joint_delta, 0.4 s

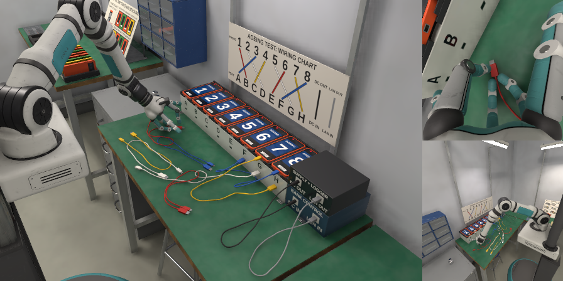R joints -44 59 93 -77 41 -42, 605 299 22, 60 -31 -74, -66 34 -67, 20, tips 0 -19 145, 111 -36 131, 11 14 145, -11 14 145, -110 -36 131. Torso joints 737. Base. Camera 38 -933 861, 42 71 -57, 85 -52 -1

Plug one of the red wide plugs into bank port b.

R497504500497500507492t500504498i490503509m498498499r502498499l509503508 B500500500
